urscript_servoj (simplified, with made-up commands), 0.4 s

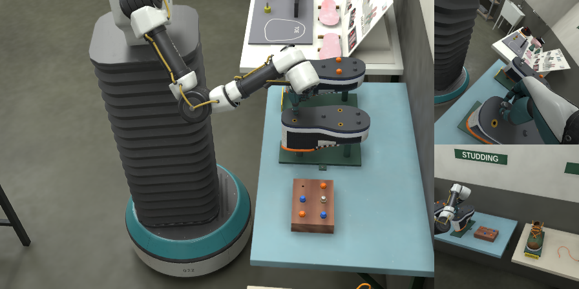R joints 22 32 99 73 -108 -64, 435 -293 182, -1 0 -100, 8 100 0, 6, tips 15 32 124, 15 61 126, 7 44 74, -10 40 66, -21 40 59. Torso joints 441. Base. Camera 264 -1600 1338, -4 71 -70, 100 -2 -8
servoj([0.3833, 0.5600, 1.7283, 1.2698, -1.8832, -1.1197])
rq_move(240)
set_thumb([0.015, 0.032, 0.124])
set_index([0.015, 0.061, 0.126])
set_middle([0.007, 0.044, 0.074])
set_ring([-0.010, 0.040, 0.066])
set_little([-0.021, 0.040, 0.059])
set_torso([0.441])
set_base([0.000, 0.000, 0.0000])

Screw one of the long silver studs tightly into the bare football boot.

servoj([0.1670, 0.6519, 1.9691, 1.1008, -1.5114, -0.5639])
rq_move(255)
set_thumb([0.017, 0.048, 0.119])
set_index([0.018, 0.045, 0.119])
set_middle([0.007, 0.044, 0.071])
set_ring([-0.010, 0.040, 0.063])
set_little([-0.021, 0.040, 0.056])
set_base([0.000, 0.000, 0.0001])
